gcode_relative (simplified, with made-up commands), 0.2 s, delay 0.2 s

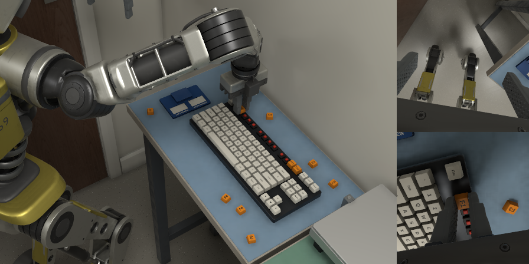R 398 -399 39, 0 0 -100, 88 -47 0, 16. L 404 -3 206, 0 0 -100, 0 -100 0, 110. Base. Camera -493 -780 1025, 58 33 -75, 50 -87 0

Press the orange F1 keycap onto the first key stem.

T1 G91 G1 X0.3 Y-0.2 Z-5.6 A0.0 B0.0 C0.0 S6.2
